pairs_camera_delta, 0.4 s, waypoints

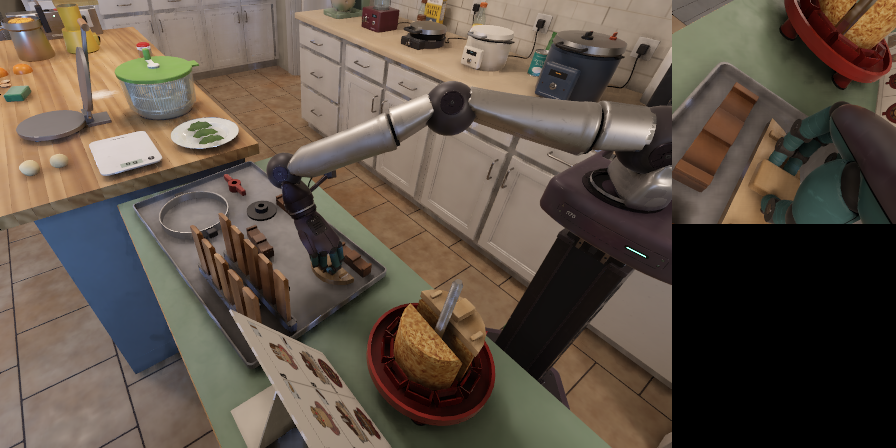R -21 89 865, 1 72 69, 65 52 -55, 23, tips 15 27 124, 24 65 125, 6 65 125, -10 41 66, -22 39 60. Base. Camera 1536, 4 -75 -66

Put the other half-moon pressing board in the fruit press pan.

position x=+1 y=-13 z=-11 grip=-17 thumb thumb_x=+2 thumb_y=+26 thumb_z=-9 index index_x=-2 index_y=-12 index_z=-4 middle middle_x=+0 middle_y=-11 middle_z=-5 ring ring_x=+0 ring_y=+0 ring_z=-5 little little_x=+1 little_y=+0 little_z=-3
